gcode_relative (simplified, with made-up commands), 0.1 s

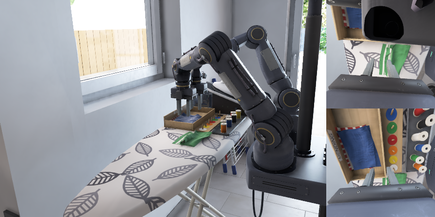R 473 -74 1027, 1 0 -100, -100 4 -1, 35. L 480 45 1026, 1 0 -100, -100 3 -1, 35. Base. Camera -86 1187 1399, 49 -83 -26, -87 -50 -5

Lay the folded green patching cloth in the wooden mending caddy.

T1 G91 G1 X-14.5 Y14.3 Z-3.0 A-0.1 B-0.1 C-0.4 S34.9
T2 G91 G1 X-13.3 Y15.6 Z-3.1 A-0.1 B0.2 C-0.3 S35.3
